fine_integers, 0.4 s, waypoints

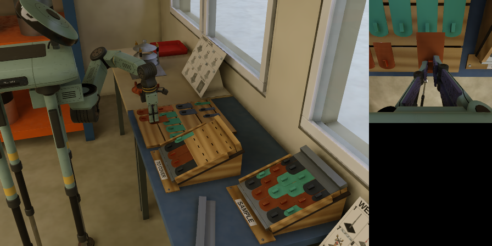R 538 -12 89, 7 0 -100, -5 -100 -1, 11. Base. Camera 169 -1491 942, 29 81 -50, 94 -34 0
53835,-1219,8901,-31332,866,-1097,1126,0,0,0

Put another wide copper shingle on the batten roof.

57329,-17356,11030,-31123,813,-4700,48,-3,0,1
